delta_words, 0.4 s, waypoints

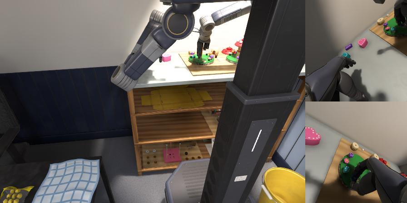R 287 373 1085, 0 100 0, 22 0 97, 16, tips 15 31 124, 23 63 125, 6 62 125, -10 42 56, -22 42 51. L 25 328 948, 0 100 0, 11 0 -99, 96, tips 15 12 123, 21 -106 124, 4 -106 125, -13 -107 122, -28 -104 102. Base. Camera 1303, -2 55 83, 100 3 0

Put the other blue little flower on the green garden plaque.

R down 5 away 1 ccw 1 close 15t501514496i499492497m499495498r500499501l500500501 L right 0 tipaway 0
